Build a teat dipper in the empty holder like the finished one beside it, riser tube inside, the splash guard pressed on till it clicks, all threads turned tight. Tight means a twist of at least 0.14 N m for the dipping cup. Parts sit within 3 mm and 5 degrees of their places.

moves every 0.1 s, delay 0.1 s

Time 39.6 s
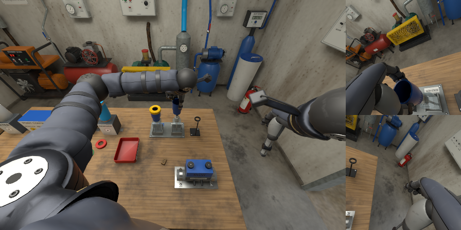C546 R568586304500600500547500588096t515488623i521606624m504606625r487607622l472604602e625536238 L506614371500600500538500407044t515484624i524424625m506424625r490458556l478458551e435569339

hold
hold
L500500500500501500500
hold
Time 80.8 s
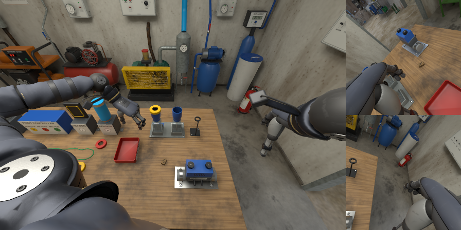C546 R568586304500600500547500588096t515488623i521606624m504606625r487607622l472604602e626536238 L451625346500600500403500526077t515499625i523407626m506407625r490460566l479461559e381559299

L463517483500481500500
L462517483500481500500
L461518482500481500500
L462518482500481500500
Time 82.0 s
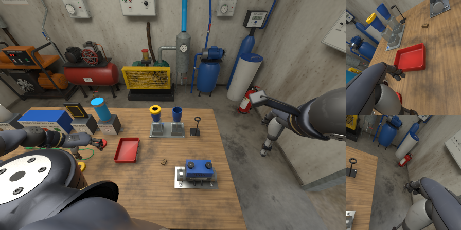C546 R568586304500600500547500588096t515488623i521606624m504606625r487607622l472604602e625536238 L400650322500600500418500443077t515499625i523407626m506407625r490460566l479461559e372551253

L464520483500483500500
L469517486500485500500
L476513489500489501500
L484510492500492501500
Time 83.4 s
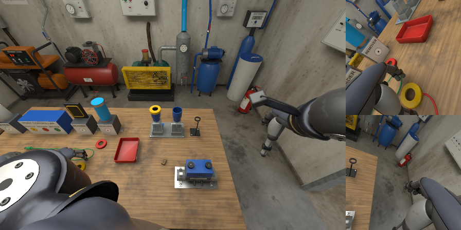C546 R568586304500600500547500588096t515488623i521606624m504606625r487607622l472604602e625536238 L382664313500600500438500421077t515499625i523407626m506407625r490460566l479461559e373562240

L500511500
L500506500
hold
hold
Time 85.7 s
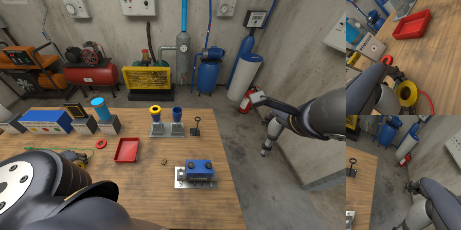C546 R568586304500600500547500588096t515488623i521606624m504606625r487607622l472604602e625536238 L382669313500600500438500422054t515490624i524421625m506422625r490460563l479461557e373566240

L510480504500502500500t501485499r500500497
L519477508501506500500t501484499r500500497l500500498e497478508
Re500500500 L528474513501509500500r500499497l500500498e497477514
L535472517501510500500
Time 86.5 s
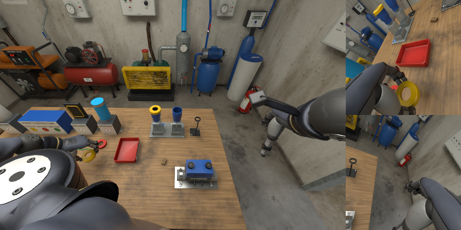C547 R568586304500600500547500588096t515488623i521606624m504606625r487607622l472604602e625536238 L403649322500600503424502435053t515490625i524422625m506423625r490459557l479460552e372550249

L540473518502512499500r499499499l500499499
L541474519502512499500
L541474519502512499500
L541475518501512499500
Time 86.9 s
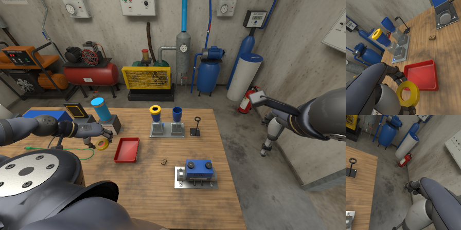C546 R568586304500600500547500588096t515488623i521606624m504606625r487607622l472604602e625536238 L420637331501600506413504451053t515490625i524422625m506423625r490458556l478459551e372544259

L542476518501512499500e503498530
L542477519502512499500
L543478520502512499500
L543478520502512499500
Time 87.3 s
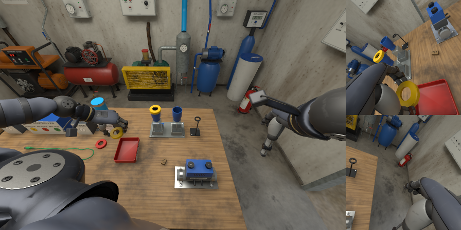C546 R568586304500600500547500588096t515488623i521606624m504606625r487607622l472604602e625535238 L438626339503600507406505467053t515490625i524422625m506423625r490458556l478458551e374544272

L543480520502512499500
L544482520502512498500
L545484520502512498500
L545486521502513498500
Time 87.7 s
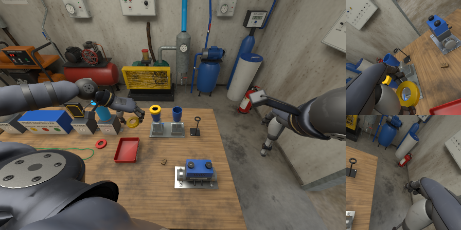C546 R568586304500600500547500588096t515488623i521606624m504606625r487607622l472604602e625535238 L457618348506599509401508485053t515490625i524422625m506423625r490458556l478458551e377551288

L546487521502513498500
L546489521502513498500
L546490521502513498500
L546490521502512499500e539518542
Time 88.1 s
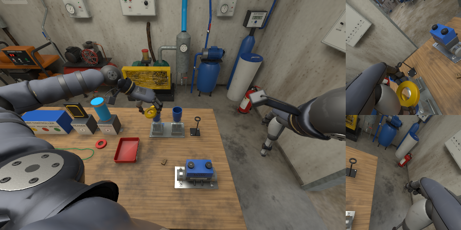C547 R568586304500600500547500588096t515488623i521606624m504606625r487607622l472604602e625535238 L477612357511599510401510505053t515490625i524422625m506423625r490458556l478458551e387562307

L546491521501512499500e542514539
L545494521501512498500e545512536
L538503517501511498500
L527515512501508499500
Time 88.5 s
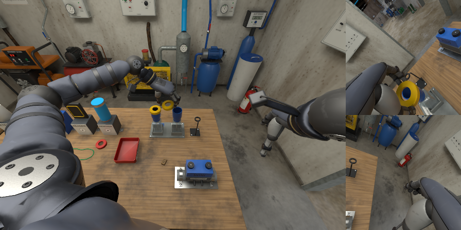C546 R568586304500600500547500588096t515488623i521606624m504606625r487607622l472604602e625536238 L497609366515599509404512524053t515490625i524422625m506423625r490458556l478458551e405570324

L515520507501504499500
L505519503
L500512500
L500505499
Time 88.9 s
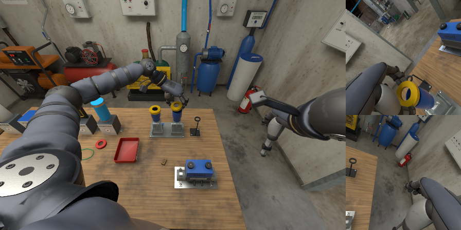C547 R568586304500600500547500588096t515488623i521606624m504606625r487607622l472604602e625536238 L505616370516598508406513531053t515490625i524422625m506423625r490458556l478458551e413574329

hold
hold
hold
L500502499
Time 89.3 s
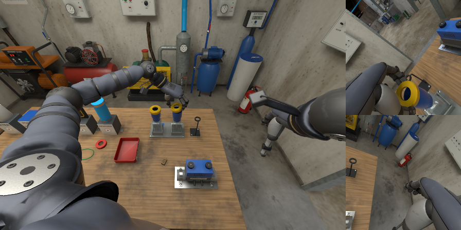C546 R568586304500600500547500588096t515488623i521606624m504606625r487607622l472604602e625536238 L505617370517598509406513531053t515490625i524422625m506423625r490458556l478458551e413575329

L500505498t500484499i500508499m500507499r500499500
L500505498
L501504500
L502502501
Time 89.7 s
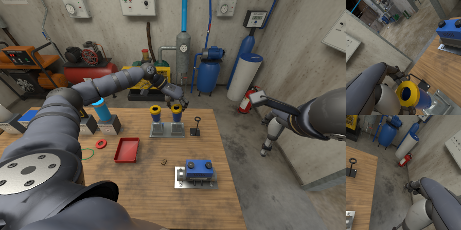C546 R568586304500600500547500588096t515488623i521606624m504606625r487607622l472604602e626536238 L506619370517598509406513531053t514490625i524422625m506422625r490457556l478458551e413575329

L503501501
L502501501
L502501501
L501502501
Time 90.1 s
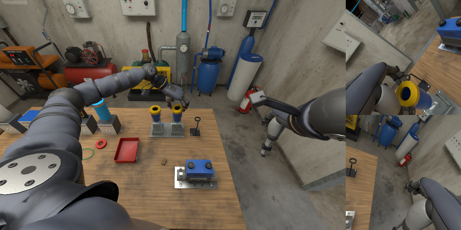C546 R568586304500600500547500588096t515488623i521606624m504606625r487607622l472604602e625536238 L506620370517598509406513531053t514490625i524422625m506422626r490457556l478458551e414576329

L501502500500500501500
L501502500498500504500
L502502501496500508500
L503503501495500510500
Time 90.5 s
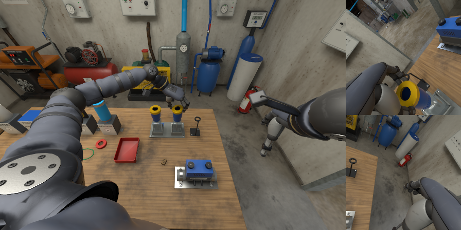C546 R568586304500600500547500588096t515488623i521606624m504606625r487607622l472604602e626536238 L507621370514599508406511531053t514490625i524422625m506422626r490457556l478458551e416576330

L502504501495500510500
L501503500497500507500
Lt502484498i498508499m500508498
L499502500
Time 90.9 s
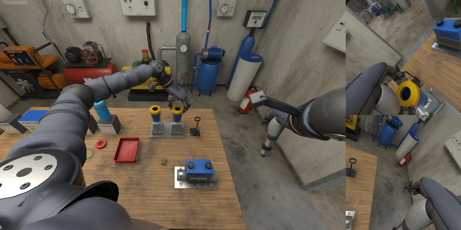C546 R568586304500600500547500588096t515488623i521606624m504606625r487607622l472604602e625536238 L507622370501600501405501531053t514490625i524422625m506423626r490457556l478458551e422575333

L499502500
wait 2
L499503500t502473496i499514498m500513497r500500501l501500501
L499504500t504457489i498522495m499520493
L499506500t504452486i498524494m499523492
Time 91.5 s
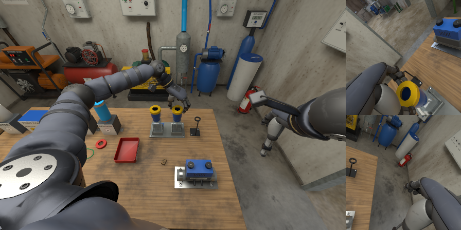C546 R568586304500600500547500588096t515488623i521606624m504606625r487607622l472604602e625536238 L507622371501600501405500531052t515490624i524423625m506423625r490457556l478458551e422575333

L499509500t505451485i497525494m500524492r500500499
L500512500m500523492l500500499
L500514500
L499516500
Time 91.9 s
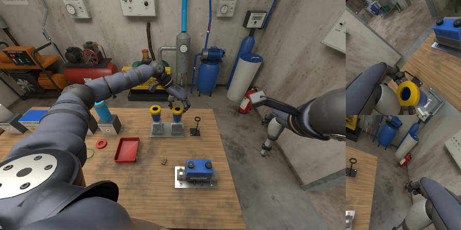C546 R568586304500600500547500588096t515488623i521606624m504606625r487607622l472604602e626536239 L507622371501600502405500531051t515490624i524424625m506425625r490457556l478458552e422575334

L499517501e500501500
L499518501e500501500
Le500505499
hold
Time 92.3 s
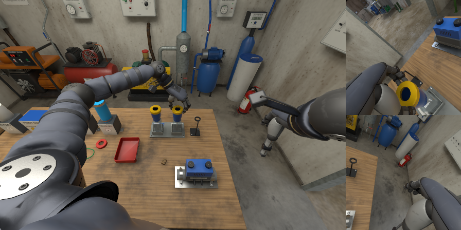C546 R568586304500600500547500588096t515488623i521606624m504606625r487607622l472604602e626536239 L507623371501600502405500531051t515491624i524424625m506425624r490457556l478458551e422574335

L498515501
L498511501
L499507501
L499504501
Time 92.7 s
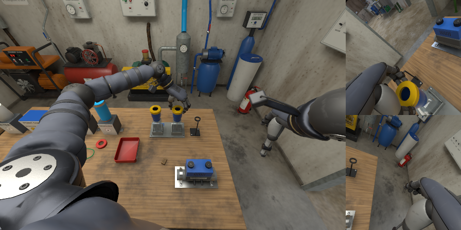C546 R568586304500600500547500588096t515488623i521606624m504606625r487607622l472604602e626536239 L507623371501600502405500531051t515491624i524424625m505425624r490457556l478458551e422575334

L499501500
L499499500
L499497501
hold
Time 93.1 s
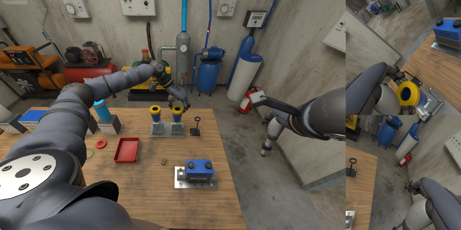C546 R568586304500600500547500588096t515488623i521606624m504606625r487607622l472604602e625536238 L507622370500600501405500531050t515489624i524424625m506425625r490457556l478458551e422574333

L500497500
L500498499
hold
hold
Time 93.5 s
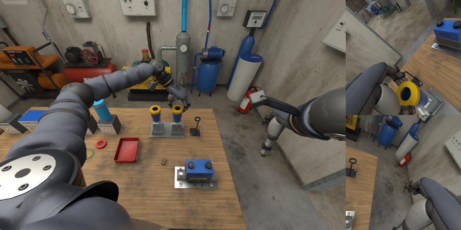C546 R568586304500600500547500588096t515488623i521606624m504606625r487607622l472604602e625536238 L507621370501600501405500531050t515489624i524424625m506424625r490457556l478458551e422574333

L500494500500500499500t503455486i498523494m500522492
L499489499501501498500t502463491i498519496m500518495
L497491499502500495500t502469494i498515497m500515496
L496496498504500492500t502473495i498513497m500513496
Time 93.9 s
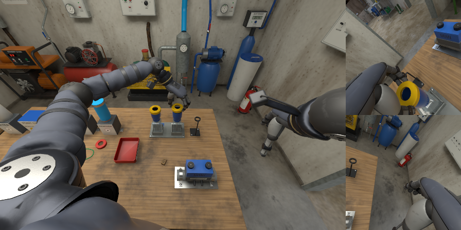C547 R568586304500600500547500588096t515488623i521606624m504606625r487607622l472604602e625536238 L507618370503600502405502531050t515489624i524424626m506424625r490457556l478458551e421573333

L496499498504500490500t502476497i498512498m500512497
L497499498504500491500t502478497m500511497
L497500498503500493500t501479497i499511498
L498500499502500495500t501480497i499510498m500510497
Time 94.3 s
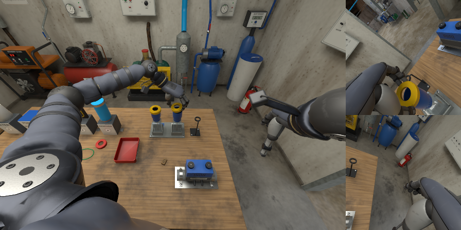C546 R568586304500600500547500588096t515488623i521606624m504606625r487607622l472604602e626536238 L506617370516598508406513531051t515490624i524424625m506424625r490457556l478458551e415575330

Lt501481498
hold
Li499509499m500509498
Lt501481498i499508499
hold
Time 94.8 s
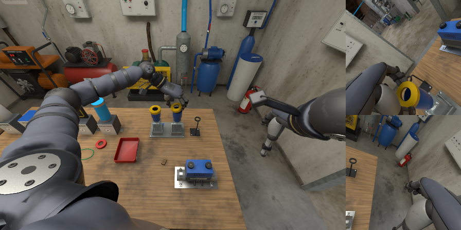C547 R568586304500600500547500588096t515488623i521606624m504606625r487607622l472604602e625536238 L505617370519598509406515532052t515491624i524424625m506424625r490457556l478458551e412575328

L501503499
L502506498t502482499
L501507499
L501505500
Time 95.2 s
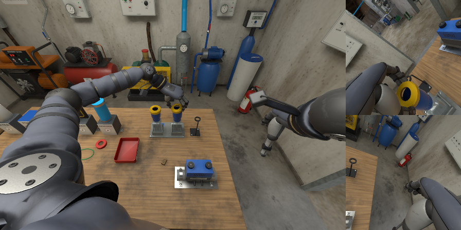C546 R568586304500600500547500588096t515488623i521606624m504606625r487607622l472604602e625536238 L506619369519598509406515532052t515491624i524424625m506424625r490457556l478458551e412576328

L502503501
L502502501
L502501501
L502501501
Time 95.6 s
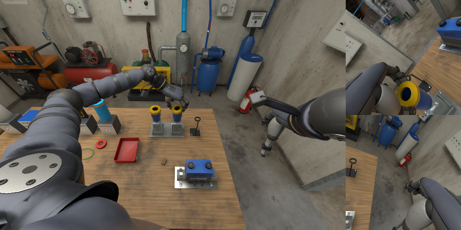C546 R568586304500600500547500588096t515488623i521606624m504606625r487607622l472604602e625536238 L506620370519598509406515532052t516491625i524424625m506425625r490457556l478458551e413576328

L502501501
L501502500
L501503500498500504500
L502503501495500508500
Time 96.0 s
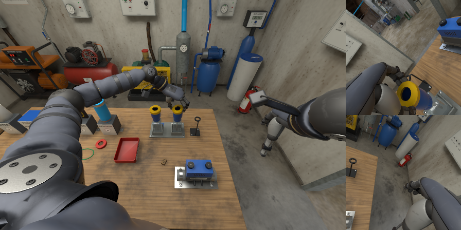C546 R568586304500600500547500588096t515488623i521606624m504606625r487607622l472604602e625536238 L507621370518598509406515531052t516491625i524424625m506425625r490457556l478458551e414577329

L503504501494500510500
L503504501494500510500
L501504500e510495506
L499503499499500502500
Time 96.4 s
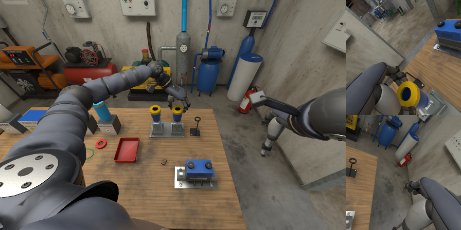C546 R568586304500600500547500588096t515488623i521606624m504606625r487607622l472604602e625536238 L507622370505600501405504531052t515491625i524424625m506425625r490457556l478458551e420576332

hold
Lt500482498
hold
hold
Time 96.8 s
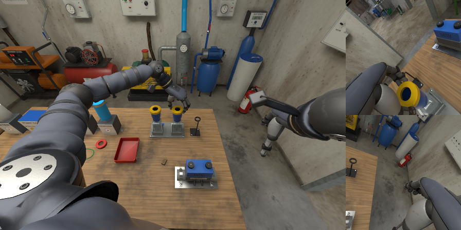C546 R568586304500600500547500588096t515488623i521606624m504606625r487607622l472604602e626536238 L507622370504600501405503531052t515491624i524424625m506425625r490457556l478458551e421574333

L500503500
Lt502470495i498514497m500514495r500500501l500500501
L500504500t504455488i497521495m500521492
L500506500t505450485i497524494m500523491
L500509500r500500499l501500500
L500511500m499523491
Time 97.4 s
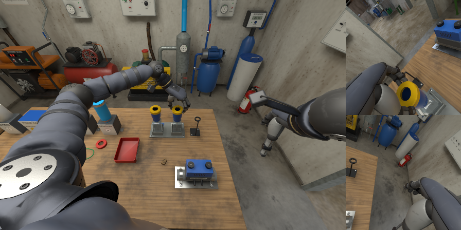C546 R568586304500600500547500588096t515488623i521606624m504606625r487607622l472604602e626536238 L507622371504600501405503531050t515490624i524425625m506425625r490457557l478458552e421575333

L500514500l500500499
L500516500
L500518500
L500520501m501522492
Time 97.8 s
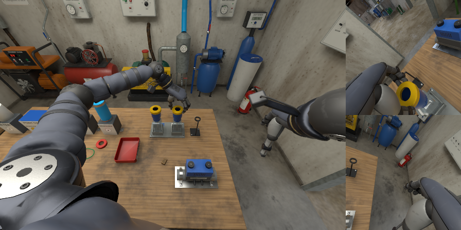C546 R569586304500600500547500588096t515488623i521606624m504606625r487607622l472604602e626536239 L507622371504600502405504530050t514490624i524425625m505425624r490457556l478458551e422575334

L500521501
hold
L499520500
hold
hold
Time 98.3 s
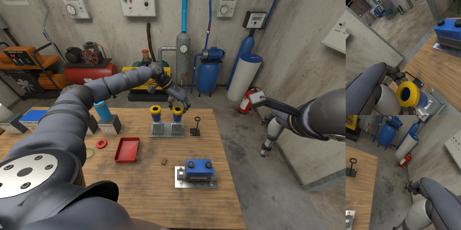C546 R569586304500600500547500588096t515488623i521606624m504606625r487607622l472604602e626536239 L508623371505600502405504530051t514492624i524425625m506426624r490457556l478458551e422576334

L499517500
L499514500
L499510500
L500507500
L500503500
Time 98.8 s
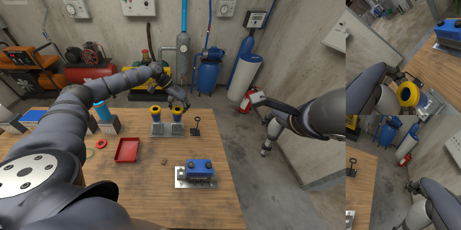C546 R568586304500600500547500588096t515488623i521606624m504606625r487607622l472604602e626536238 L507622371504600501405504530051t514491624i524425625m506426624r490457556l478458551e421575333

L500500500
L500499500
L500497500
L500496499
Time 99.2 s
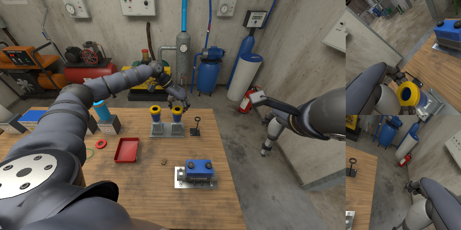C547 R568586304500600500547500588096t515488623i521606624m504606625r487607622l472604602e625536238 L507622370503600501405503531050t515490624i524425625m506425625r490457556l478458551e421575333

L501496499
hold
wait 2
L500501500
L500503500
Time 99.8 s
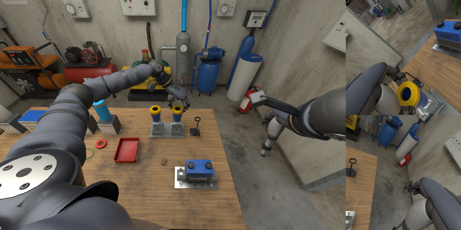C547 R568586304500600500547500588096t515488623i521606624m504606625r487607622l472604602e625536238 L507621370503600501405503531050t515490624i524425625m506425625r490457556l478458551e421575333

L500504499
L501504499
L501503500
hold
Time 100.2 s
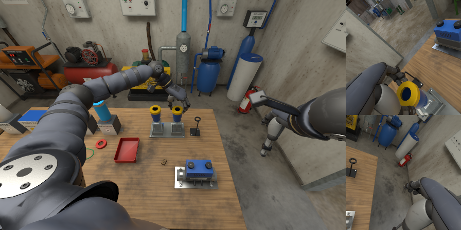C546 R568586304500600500547500588096t515488623i521606624m504606625r487607622l472604602e626536238 L507622370504600501405503531050t515490624i524425625m506425625r490457556l478458551e421575333

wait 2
Lt501474496i498512498m499512497
L500502500t499500500i500501500m500501500
Lt500501500i500499500m500499500
Lt500502500i500497500m501497500
